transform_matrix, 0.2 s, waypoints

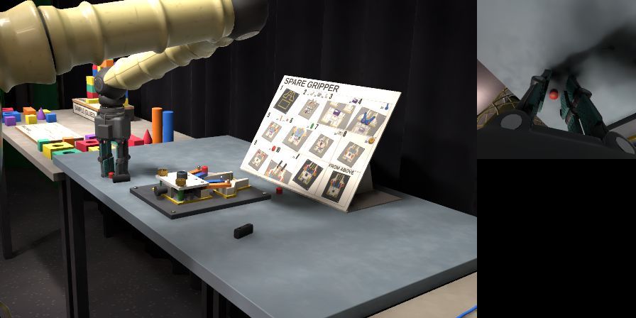R 525 130 20, 1 0 -100, 52 -85 0, 29. Base. Camera -122 -1125 408, 63 73 -25, 76 -65 2
matrix: 0.851 0.524 0.005 0.525 0.524 -0.851 -0.001 0.130 0.004 0.003 -1.000 0.020; gripper: 0.029
base: 0.000 0.000 0.000

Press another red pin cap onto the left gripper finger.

matrix: 0.851 0.524 0.005 0.524 0.524 -0.851 0.000 0.130 0.004 0.003 -1.000 0.019; gripper: 0.022
